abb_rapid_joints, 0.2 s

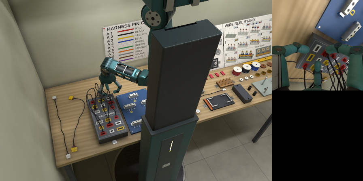R joints -43 -9 102 -20 -72 -134, 282 167 860, -19 1 -98, -98 1 19, 46, tips 0 -32 137, 27 16 137, -27 16 137. Torso joints 830. Base. Camera -630 386 1924, 61 -26 -75, -38 -93 2
MoveAbsJ [-42.7,-9.4,102.3,-19.9,-72.0,-133.9], vmax, fine, tool0;
g_MoveTo 45.9;
Set_thumb [0.0,-31.7,136.6];
Set_index [26.9,15.5,136.7];
Set_middle [-26.9,15.5,136.6];
Set_torso [829.6];
Set_base [0.0,0.0,0.0];

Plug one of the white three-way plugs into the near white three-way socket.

MoveAbsJ [-33.4,-8.5,103.9,-16.3,-71.3,-143.9], vmax, fine, tool0;
g_MoveTo 45.0;
Set_thumb [0.0,-30.6,136.2];
Set_index [26.9,15.4,136.8];
Set_middle [-26.8,15.3,136.6];
